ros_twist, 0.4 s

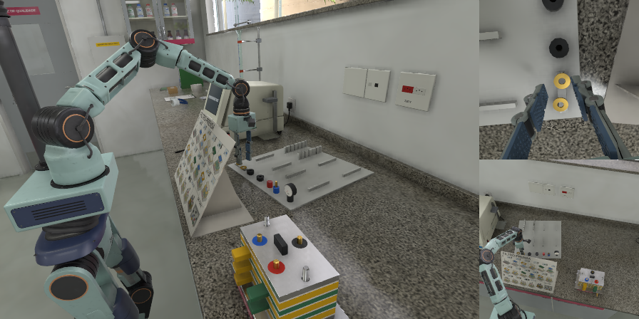R 575 161 64, -1 0 -100, -93 -37 1, 40. Base. Camera 268 -787 498, 27 87 -41, 95 -32 -7

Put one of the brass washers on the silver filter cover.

twist: {linear: {x: -0.009, y: -0.004, z: -0.044}, angular: {x: 0.00, y: 0.00, z: 0.00}}
gripper: {position: 0.040}
cmd_vel: {linear: {x: 0.000, y: 0.000}, angular: {z: 0.000}}
